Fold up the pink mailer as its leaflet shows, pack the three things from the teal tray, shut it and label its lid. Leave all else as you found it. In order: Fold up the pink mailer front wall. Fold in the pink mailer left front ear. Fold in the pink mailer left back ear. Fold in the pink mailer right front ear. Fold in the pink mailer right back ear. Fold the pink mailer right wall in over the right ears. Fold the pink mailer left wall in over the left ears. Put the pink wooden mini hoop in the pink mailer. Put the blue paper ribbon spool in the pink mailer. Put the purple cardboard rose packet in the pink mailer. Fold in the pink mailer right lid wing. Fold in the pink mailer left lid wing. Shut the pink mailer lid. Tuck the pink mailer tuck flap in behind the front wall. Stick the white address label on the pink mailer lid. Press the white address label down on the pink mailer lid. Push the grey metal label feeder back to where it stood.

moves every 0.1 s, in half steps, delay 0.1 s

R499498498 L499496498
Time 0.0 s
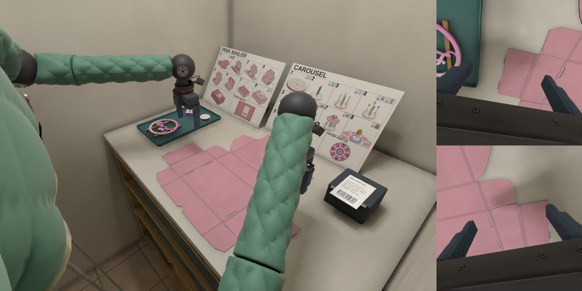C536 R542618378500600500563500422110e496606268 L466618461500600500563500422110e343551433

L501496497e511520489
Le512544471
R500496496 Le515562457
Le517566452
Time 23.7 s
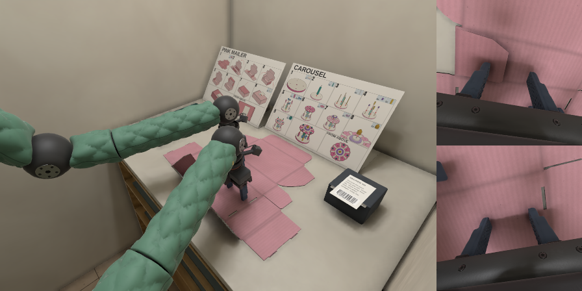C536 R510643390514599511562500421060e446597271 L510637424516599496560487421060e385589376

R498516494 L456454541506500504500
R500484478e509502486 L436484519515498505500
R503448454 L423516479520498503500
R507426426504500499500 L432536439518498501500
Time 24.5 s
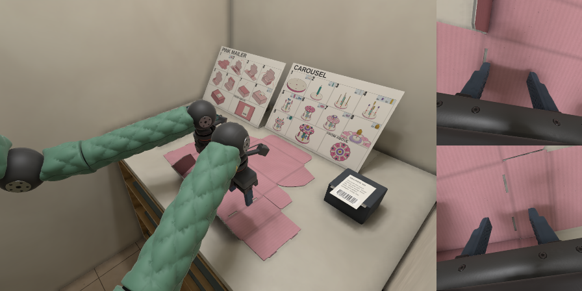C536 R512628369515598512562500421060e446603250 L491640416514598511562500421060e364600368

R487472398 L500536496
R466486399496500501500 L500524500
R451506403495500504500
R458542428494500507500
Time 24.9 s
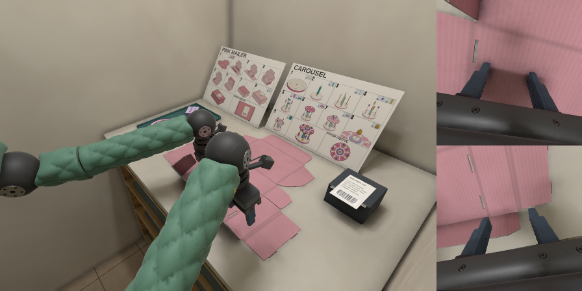C536 R508623347515598512562500421060e441607233 L491643414514598511562500421060e365599368

R473566455493500509500
R490550480
hold
hold
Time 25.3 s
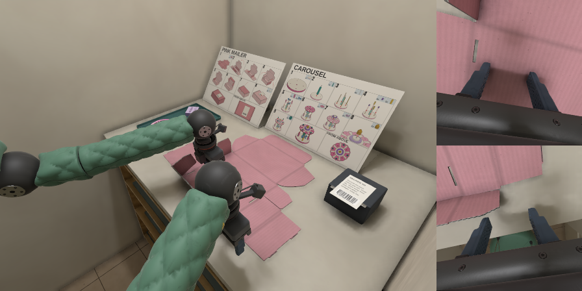C536 R503633339511599509562500421060e437608227 L491643414513599511562500421060e365599368

hold
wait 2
R498498501
hold
hold
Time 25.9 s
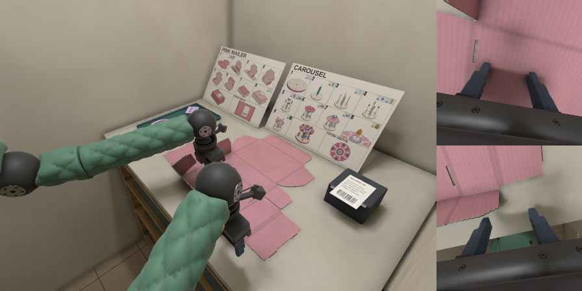C536 R503633339511599509562500421060e437608228 L491643414513599510562500421060e365599368

R500498500
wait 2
R526496522
R550494545500502500500
R551492563
R535496572
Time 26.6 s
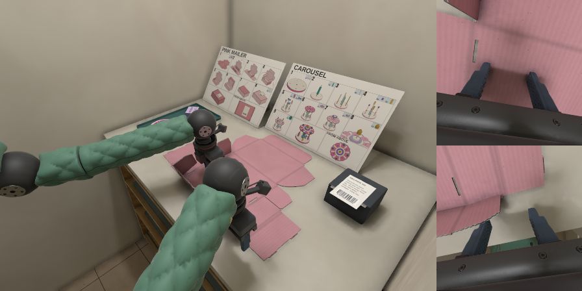C536 R509632345511599509561500421059e443606236 L491643414513599510562500421060e365599368

R512504577
R491516579
R469528568
R453536555
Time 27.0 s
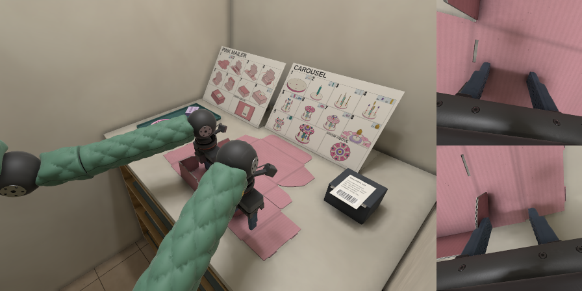C536 R511634361510599508561500421059e444604249 L491643414513599510562500421060e365599368

R443534536
R445524518
R463514504
hold
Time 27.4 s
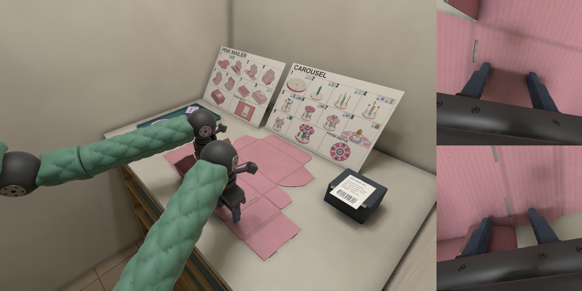C536 R500641368511599508561500421059e438605252 L491643414513599510562500421060e365599368

hold
hold
hold
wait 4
R506498498
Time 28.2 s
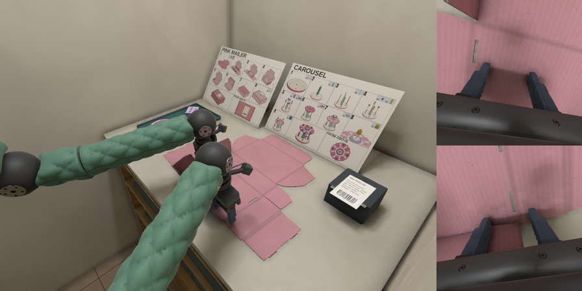C536 R500641368511599509561500421060e438605251 L491643414513599510562500421060e365599368

R540496488
R577494478
R588492461
R580492457499498503500e555486482
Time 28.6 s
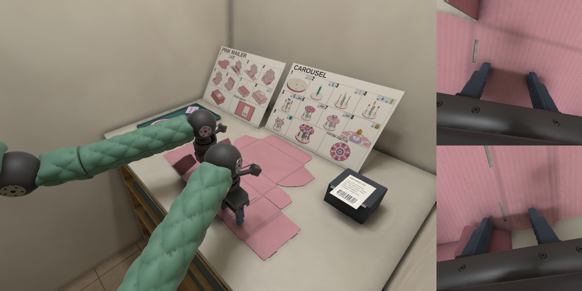C536 R510641365511599509561500421060e445604250 L491643414513599510562500421060e365599368

R576496491499494507500
R576500539497492510500
R575502565496492512500
R575502569496492510500
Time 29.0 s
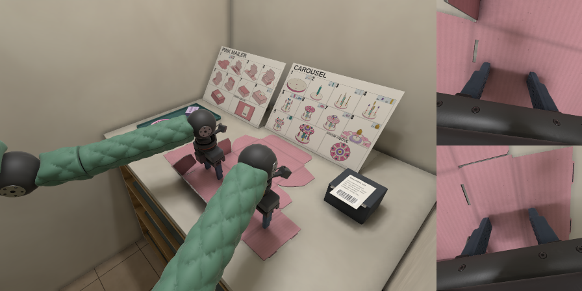C536 R526641366505600507564502423060e458597259 L491643414513599510562500421060e365599368

R577500568497490510500
R571500560497490510500
R547498537
R514498514501498502500
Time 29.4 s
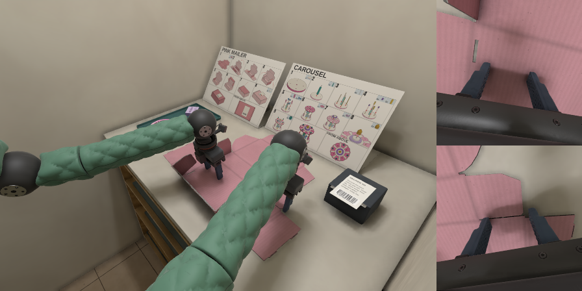C536 R542642380497600504569506428060e471585275 L491643414513599510562500421060e365599368

hold
R499496496
hold
hold
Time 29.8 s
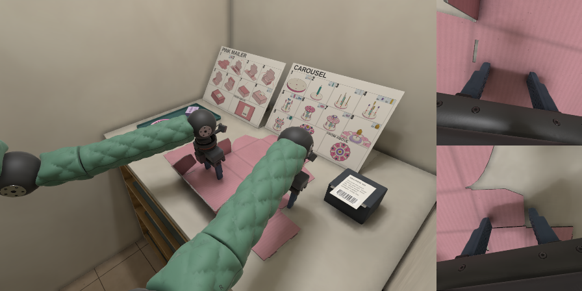C536 R543642380496600505569506428060e471585275 L491643414513599510562500421060e365599368

hold
R499500498
hold
hold
hold
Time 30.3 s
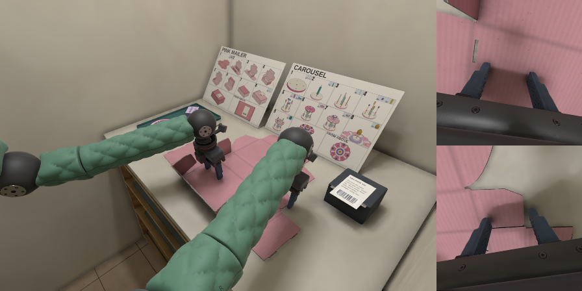C536 R543642380496600505569506428060e471585275 L491643414513599510562500421060e365599368

R498506501
R497514503
R493510505500502500500
R492502507
R492500507
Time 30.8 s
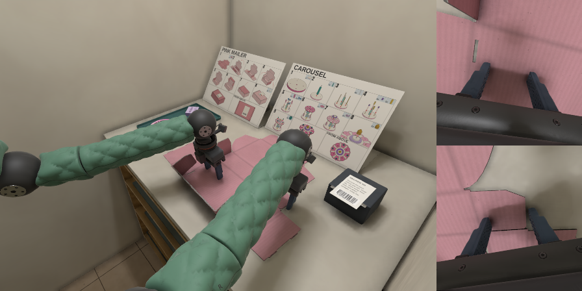C536 R542644381497600505568506427060e470585276 L491643414513599510562500421060e365599368

R492500507
hold
hold
hold
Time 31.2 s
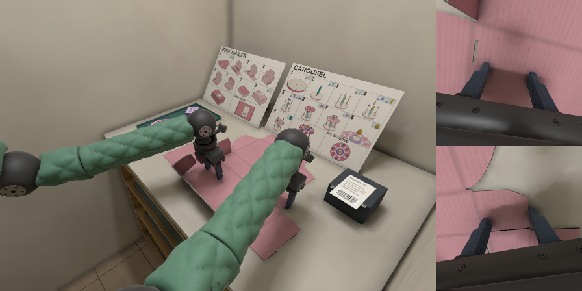C536 R542644382497600504568505427061e470585276 L491643414513599510562500421060e365599368

R493498505504498500500
R493498505510498494500
R493496505519498484500
R493496505523500478500
R493496503524502480500
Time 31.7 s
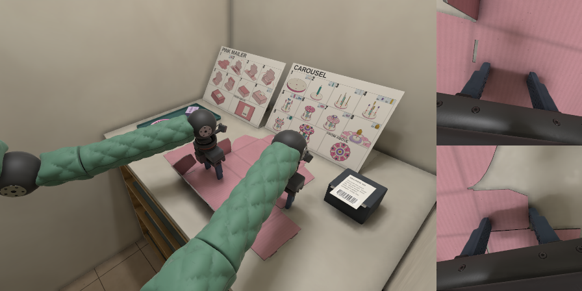C536 R542644382506599512569505428061e466590270 L491643414513599510562500421060e365599368

R494496507517514489500
R495496509508524499500
R496498510503520503500
R494498507503508503500
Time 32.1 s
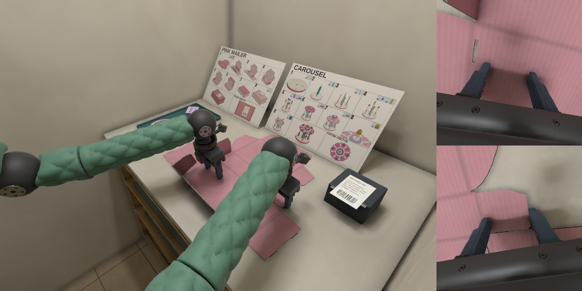C536 R542643382515597520561507421061e462592268 L491643414513599511562500422060e365599368

R493492505509502507500
R493486503515498516500
R493480503518494523500
R493476503519492525500
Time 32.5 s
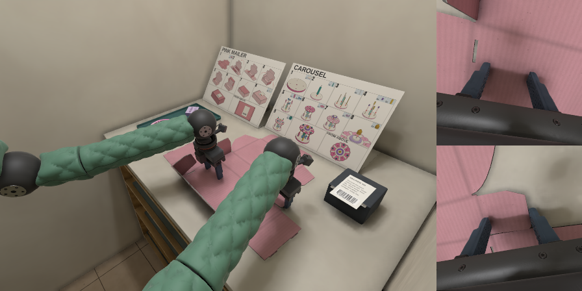C536 R542642382509596526559516421061e462593267 L491643414513599510562500422060e365599368

R491470506515492522500
R488466509509492518500
R484462515505492513500
R482462520501494508500
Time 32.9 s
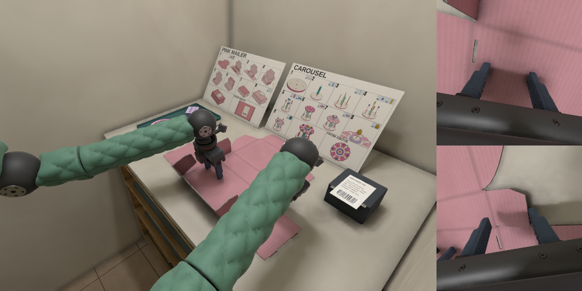C536 R541636383494594534560530426061e463591268 L491643414513599511562500422060e365599368

R477462529497496508500
R473466535494498507500
R469472540492500501500
R467482541492500497500
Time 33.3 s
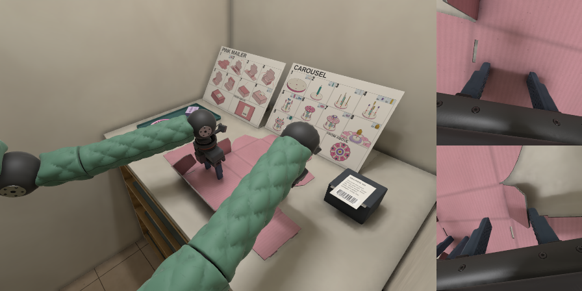C536 R537629388490595530560530426060e464589274 L491643414513599511562500422060e365599368

R466490544494500496500
R468500543493500494500
R466510544493500494500
R470518538493502494500
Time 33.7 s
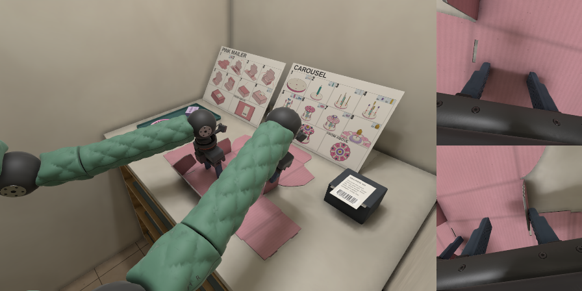C536 R530628398494597525561524424060e462587281 L491643414513599511562500422060e365599368

R474524532493502494500
R477528529493500494500
R483532522493500494500
R485534517494502496500
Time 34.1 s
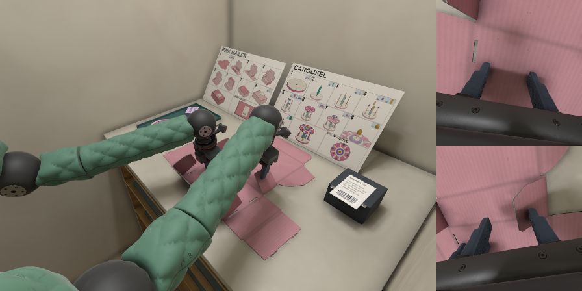C536 R525634405498598520561517423060e460585287 L491643414513599511562500422060e365599368

R489534511
R492528507
R496516501500500500500
R499504498
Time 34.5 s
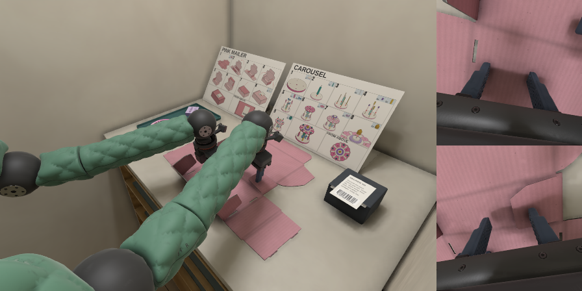C536 R523640408499598517561514422060e459584289 L491643414513599510562500422060e365599368

hold
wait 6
R502494495
R514466481500500500500
R532436466497500499500
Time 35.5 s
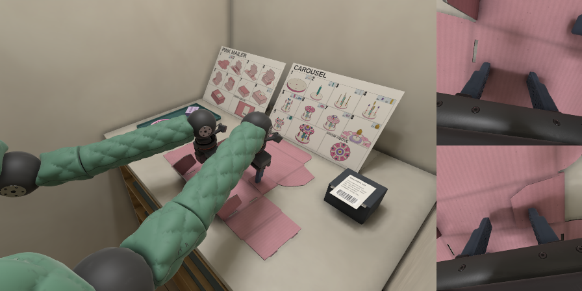C536 R523640407500599517561514422060e460584288 L491643414513599510562500422060e365600368

R550438452492500497500
R559464448488500496500
R561492452483502496500
R553506461481502497500
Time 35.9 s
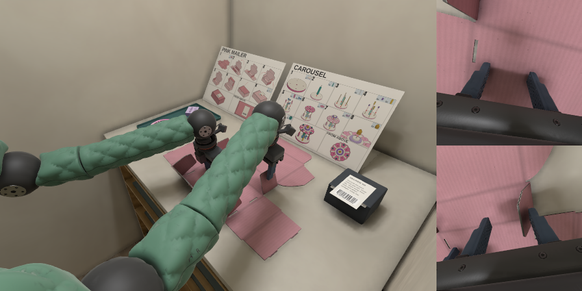C536 R534630398502599511561507421060e467582285 L491643414513599511562500422060e365599368

R533506476488502496500
R511502489495500498500
hold
hold
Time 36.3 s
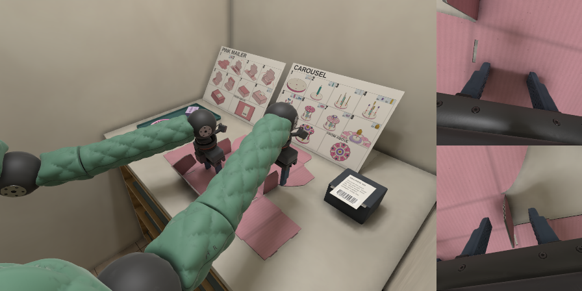C536 R539631394504600503561500421060e470581285 L491643414513599510562500422060e365600368

hold
hold
R500498500500500500497
hold
R499498498500500500497
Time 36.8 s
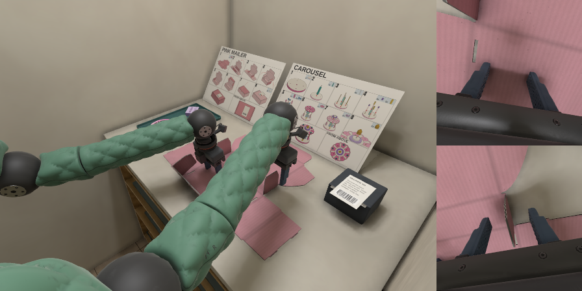C536 R539631394504600503561500421057e470580285 L491643414513599511562500422060e365600368

hold
R501498497500500500497
hold
R499498498500500500497
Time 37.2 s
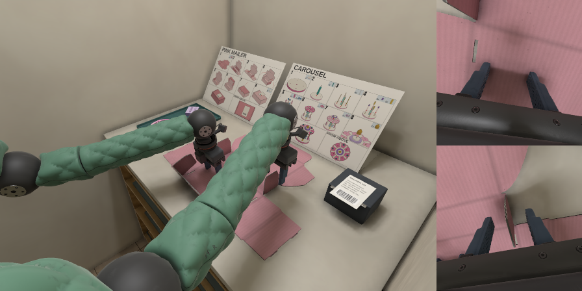C536 R540631394504600503561500421051e470580285 L491643414513599511562500422060e365600368

hold
R499498498500500500497
hold
R499498498500500500497
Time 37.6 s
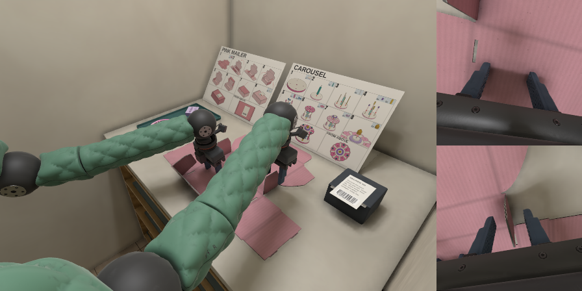C536 R539631394504600503561500421045e470580285 L491643414513599511562500422060e365600368

hold
R499498498500500500497
hold
R500498500500500500497
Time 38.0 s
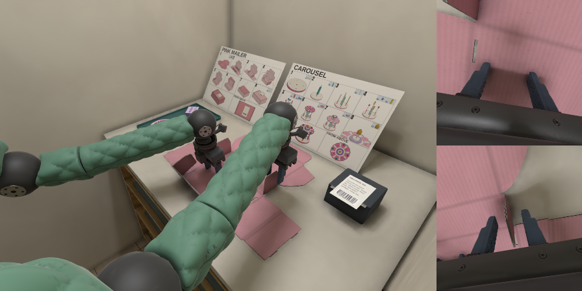C536 R539631394504600503561500421039e470580285 L491643414513599511562500422060e365600368

hold
R499498498500500500497
hold
R501498497500500500497
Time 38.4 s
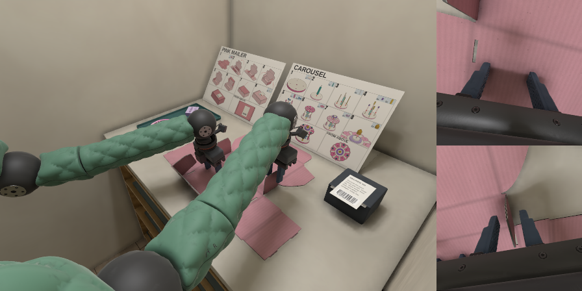C536 R539631394504600503561500421033e470580285 L491643414513599511562500422060e365600368

hold
R499498498500500500497
R499498498
R499498498502500499497
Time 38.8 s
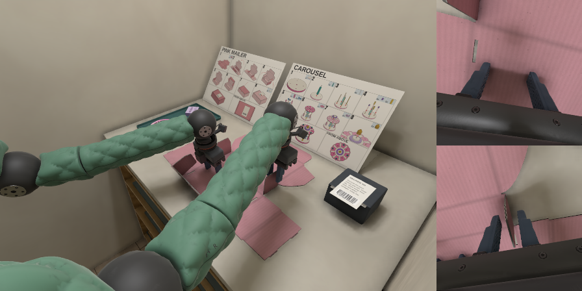C536 R539631394504600503561500421027e470580285 L491643414513599511562500422060e365600368

hold
R499498498500500500497
hold
R499498498500500500497
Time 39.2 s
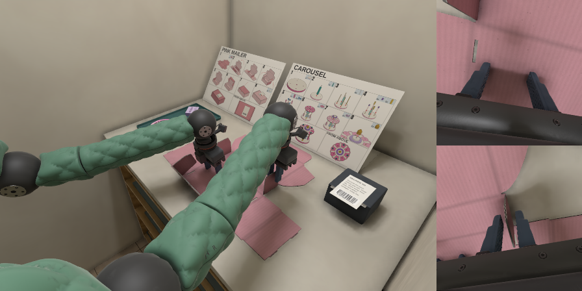C536 R539631394504600503561500421021e470580285 L491643414513599511562500422060e365600368

hold
R499498498500500500497
hold
R500498500501500502497
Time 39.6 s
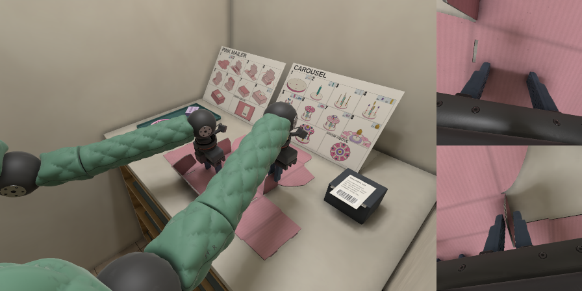C536 R539631394504600503561500421015e470580285 L491643414513599511562500422060e365600368

hold
R499498498500500500497
hold
R501498497500500500497
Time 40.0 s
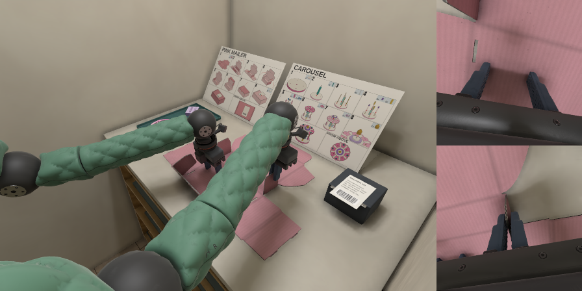C536 R539631394504600503561500421008e470580285 L491643414513599511562500422060e365600368

hold
hold
hold
R501498497500500500497
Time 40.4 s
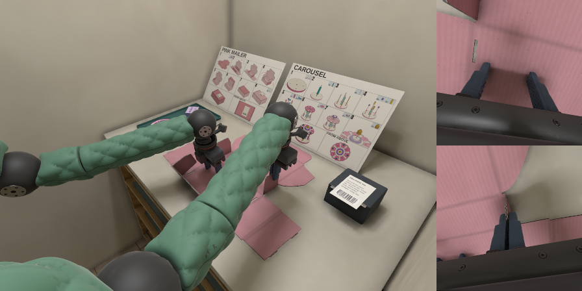C536 R539631394504600503561501421002e470580285 L491643414513599511562500422060e365600368

hold
hold
R501498497499502498506
hold
hold
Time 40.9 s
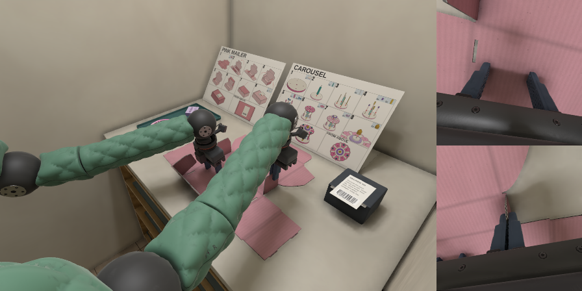C536 R539631394504600504561501421002e470580285 L491643414513599511562500422060e365599368

R493492492501500497500
R477480481504500494500
R461472468505500491500
R453476463505500491506
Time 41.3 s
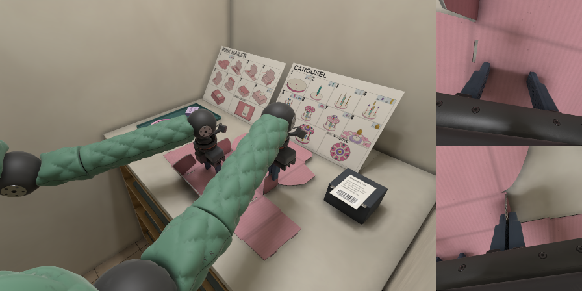C536 R537630392508599507561500421003e466586279 L491643414513599510562500421060e365600368

R450484462504498494500
R449494464504498494500
R449506464504498494500
R450518466504498494500
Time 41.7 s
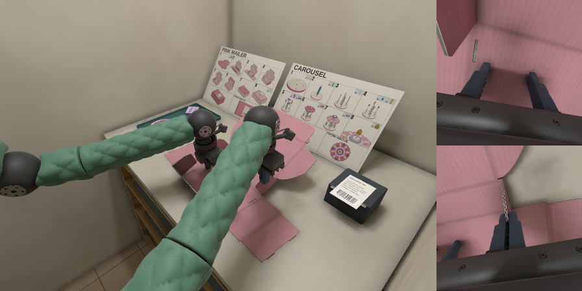C536 R528627385515598511560500420003e458594268 L491643414513599510561500421060e365599368

R453528469505496496500e473526455
R458538471505496496500
R466540479503498497500
R475538486501498497500
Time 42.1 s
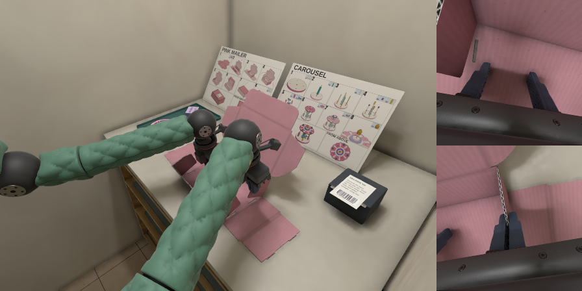C536 R520632379521596516560500420003e452599258 L491643414513599510561500421060e365599368

R486530493
hold
hold
hold
